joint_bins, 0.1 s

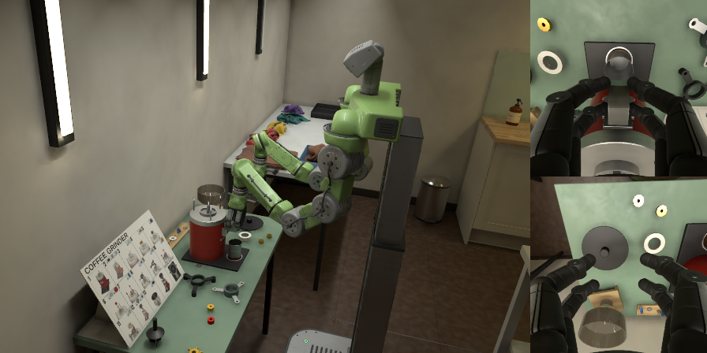R joints 10 -18 65 70 117 151 17, 470 -268 920, 4 0 -100, 0 100 0, 52, tips 19 -35 146, 18 34 146, -18 34 146, -18 -34 146. L joints -27 3 32 81 118 148 55, 482 2 891, 8 -1 -100, 0 100 -1, 19, tips 19 17 147, 18 -17 146, -18 -18 147, -18 19 147. Torso joints 731. Base. Camera 5 1536 1811, 21 -89 -40, -96 -26 7

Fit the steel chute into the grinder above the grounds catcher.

128 128 128 128 128 128 128 106 128 128 128 128 128 128 128 128 128 128 128 128 128 129 124 129 132 123 132 38 128 128 128 128 128 128 128 128 128 128 128 128 128 128 128 128
